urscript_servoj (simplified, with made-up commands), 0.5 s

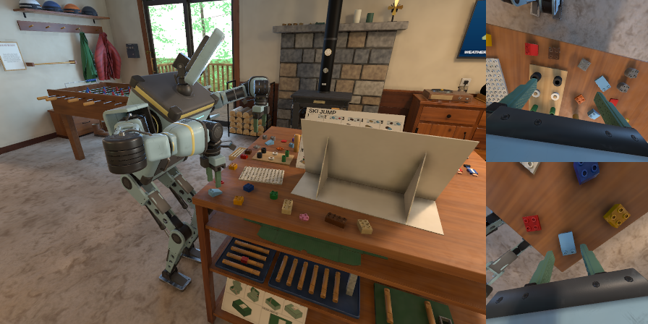R joints 133 51 -97 133 -85 85 19, 387 -193 58, 0 1 -100, 89 -47 0, 50. L joints 139 66 -88 127 106 -100 63, 397 290 145, -1 1 -100, 1 100 1, 110. Torso joints 316. Base. Camera 837 -909 540, -37 82 -43, 91 41 0
right: servoj([2.3195, 0.8949, -1.7011, 2.3143, -1.4910, 1.4877, 0.3230])
right: rq_move(139)
left: servoj([2.4257, 1.1506, -1.5300, 2.2246, 1.8458, -1.7452, 1.0926])
left: rq_move(0)
set_torso([0.316])
set_base([0.000, 0.000, 0.0000])

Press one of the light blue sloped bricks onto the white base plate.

right: servoj([2.3006, 0.8990, -1.7129, 2.3156, -1.5163, 1.4774, 0.3203])
left: servoj([2.4268, 1.1498, -1.5295, 2.2240, 1.8463, -1.7463, 1.0933])
